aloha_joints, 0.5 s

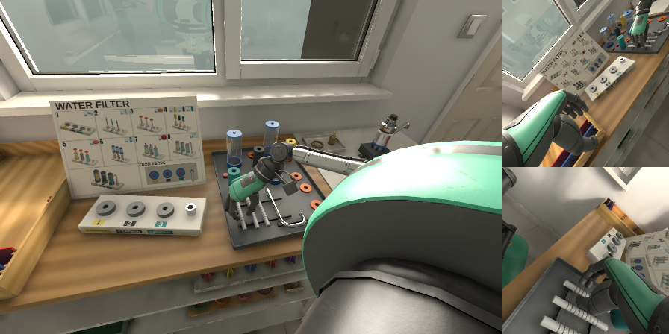R joints -23 67 13 111 95 -59 -55, 364 -339 41, -1 0 -100, 50 86 -1, 20, tips 15 29 125, 24 63 125, 6 64 125, -10 40 66, -21 39 59. L joints -51 124 57 105 118 -47 -16, 496 154 262, -1 0 -100, -58 81 0, 50, tips 15 -14 124, 21 -79 125, 4 -79 125, -12 -80 122, -27 -82 109. Torso joints 297. Base. Head -45 37. Camera 93 -62 542, 52 -57 -64, -71 -70 5
[-0.891, 2.161, 1.004, 1.840, 2.052, -0.821, -0.281, 0.52, 0.015, -0.014, 0.124, 0.021, -0.079, 0.125, 0.004, -0.079, 0.125, -0.012, -0.080, 0.122, -0.027, -0.082, 0.109, -0.408, 1.171, 0.230, 1.941, 1.660, -1.038, -0.960, 0.21, 0.015, 0.029, 0.125, 0.024, 0.063, 0.125, 0.006, 0.064, 0.125, -0.010, 0.040, 0.066, -0.021, 0.039, 0.059, 0.297, 0.000, 0.000, 0.000, -0.792, 0.643]

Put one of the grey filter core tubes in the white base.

[-0.890, 2.160, 1.003, 1.842, 2.051, -0.821, -0.280, 0.52, 0.015, -0.014, 0.124, 0.021, -0.079, 0.125, 0.004, -0.080, 0.125, -0.012, -0.080, 0.122, -0.027, -0.082, 0.109, -0.440, 1.143, 0.295, 1.947, 1.686, -1.058, -0.984, 0.21, 0.015, 0.029, 0.125, 0.023, 0.065, 0.126, 0.006, 0.064, 0.125, -0.010, 0.040, 0.066, -0.021, 0.039, 0.060, 0.297, 0.000, 0.000, 0.000, -0.792, 0.643]
